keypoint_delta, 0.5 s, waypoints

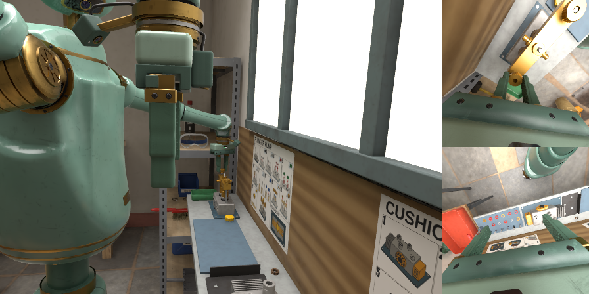R -55 65 309, 0 100 0, -10 0 99, 110. L 15 316 1327, 0 100 1, -83 1 -55, 26. Base. Camera 480, 0 16 99, 100 -3 0

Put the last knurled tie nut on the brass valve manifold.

R500500500 L499509500522501518481501482 B500500500
